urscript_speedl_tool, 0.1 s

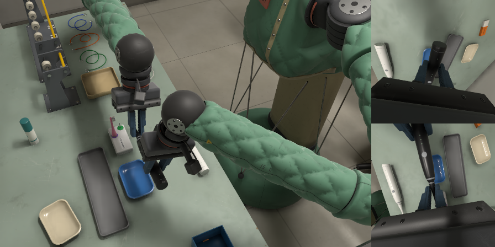R -125 732 601, -4 94 -34, -90 -18 -39, 11. L -73 725 486, -33 94 3, -88 -30 -37, 27. Camera 869, 0 76 65, 100 0 0

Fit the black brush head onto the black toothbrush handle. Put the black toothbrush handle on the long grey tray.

speedl(in_tool([-0.001, 0.000, 0.000, 0.00, 0.00, 0.00]), a=5) # right
rq_move(254) # right
speedl(in_tool([-0.001, 0.000, 0.000, 0.00, 0.00, 0.00]), a=5) # left
rq_move(255) # left
